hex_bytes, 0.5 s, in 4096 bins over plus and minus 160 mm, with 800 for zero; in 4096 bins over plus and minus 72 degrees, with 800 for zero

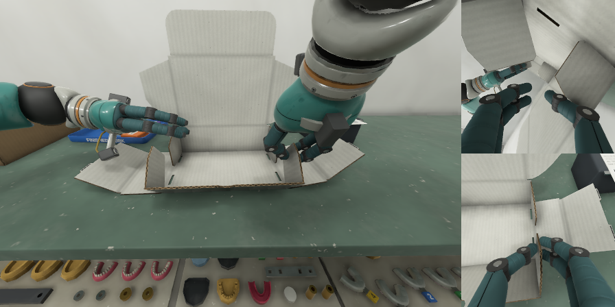R 105 135 235, 8 84 54, 100 -9 0, 0, tips 0 -9 146, 12 10 147, -12 8 147. L -102 111 290, 98 21 3, -14 50 86, 20, tips 0 19 146, 12 -18 146, -12 -18 147. Base. Head 0 30. Camera 1063, 0 50 87, 100 0 0

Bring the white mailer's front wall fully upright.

8B77C19588026247CFFF38008687C78007BA7E48007B97E6800800800800800800D26800800800800800800800800800800800800800800
